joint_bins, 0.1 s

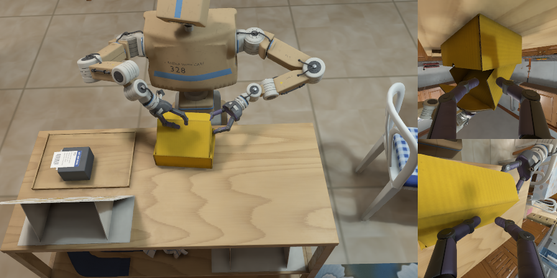R joints 116 22 -81 83 -70 29 81, 449 -33 1019, 6 61 -79, 7 79 61, 25, tips 0 -20 146, 0 21 147. L joints 84 61 -106 140 12 -29 -20, 412 89 946, 62 -76 -20, 77 63 1, 31, tips 0 24 146, 0 -24 147. Torso joints 370. Base. Camera 1354 118 2163, -59 -3 -81, 1 100 -4

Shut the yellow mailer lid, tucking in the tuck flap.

128 128 128 128 128 128 128 56 128 127 128 128 128 128 147 144 131 118 102 170 154 63 128 128 128 128 128 128 128 128 128 128
